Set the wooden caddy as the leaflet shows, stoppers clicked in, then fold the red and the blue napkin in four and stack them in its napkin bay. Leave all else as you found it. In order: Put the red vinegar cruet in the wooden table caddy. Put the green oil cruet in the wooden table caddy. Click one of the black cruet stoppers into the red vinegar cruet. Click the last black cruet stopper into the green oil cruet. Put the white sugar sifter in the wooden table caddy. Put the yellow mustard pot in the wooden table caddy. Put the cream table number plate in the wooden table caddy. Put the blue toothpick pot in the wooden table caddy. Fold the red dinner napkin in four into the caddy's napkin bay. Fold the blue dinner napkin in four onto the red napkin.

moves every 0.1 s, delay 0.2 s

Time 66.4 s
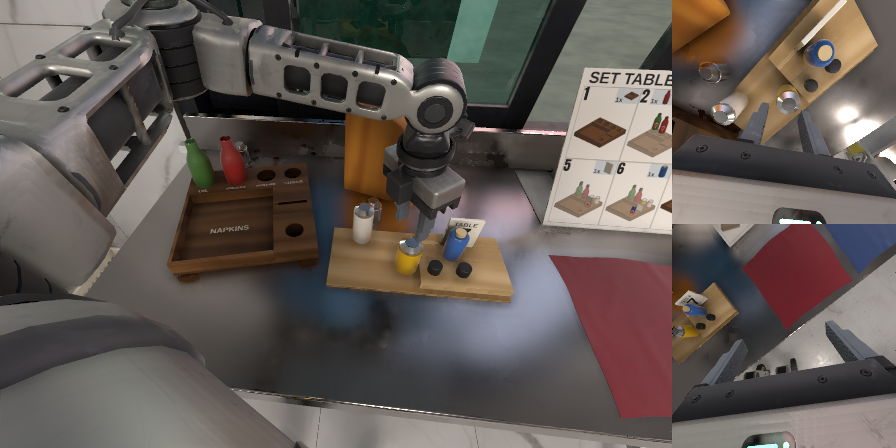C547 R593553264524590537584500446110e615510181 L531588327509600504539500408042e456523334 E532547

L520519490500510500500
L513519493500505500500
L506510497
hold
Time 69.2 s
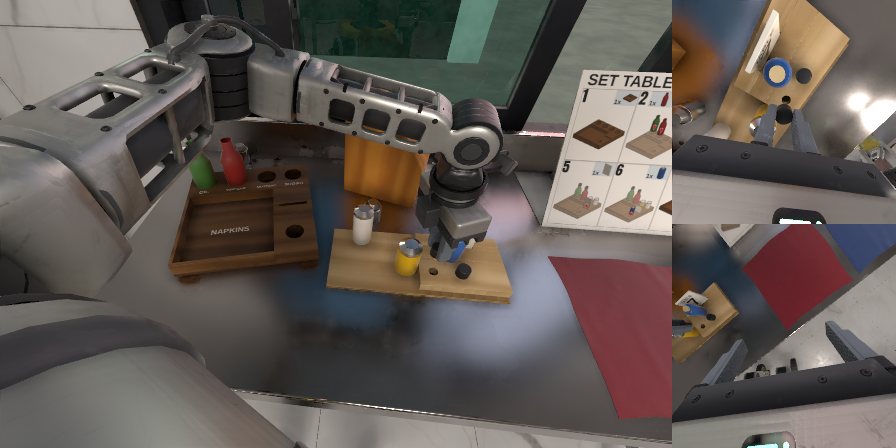C547 R593554264523590537584500446110e615511181 L537591325510599502522500402022e459524334 E532547

L458484526500493500500
L456491527500493501500
L455495527500494501500e458497494
L455495527500494500500
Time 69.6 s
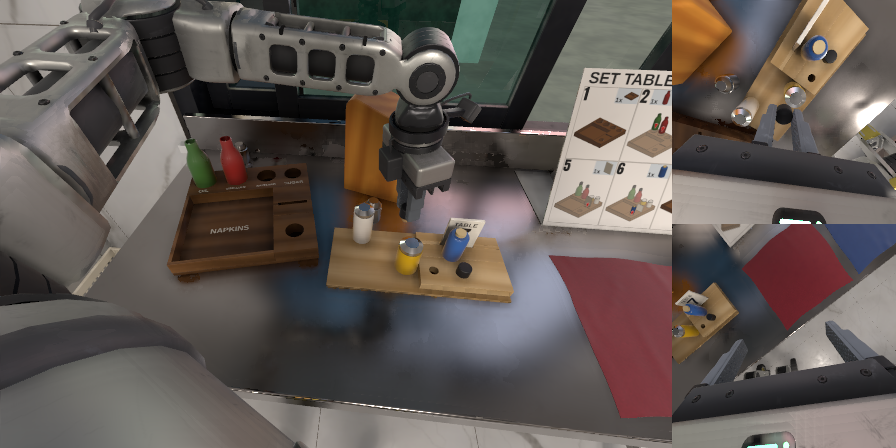C547 R593553264523590537584500446110e615510181 L521580335510599503530500405022e441521333 E532547

L455495527500494500500
L455495528500494501500
L456495528500495501500
L456495528500495500500
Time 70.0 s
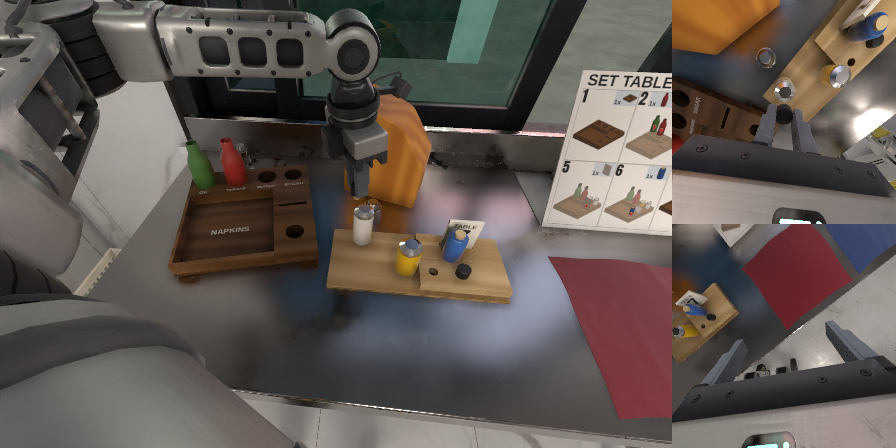C547 R593554264523590537584500446110e615510181 L501579347510599504539500408022e424522329 E532547

L455495528500494500500
L455495528500494500500e476499486
L456495527500494500500
L456495527500494501500
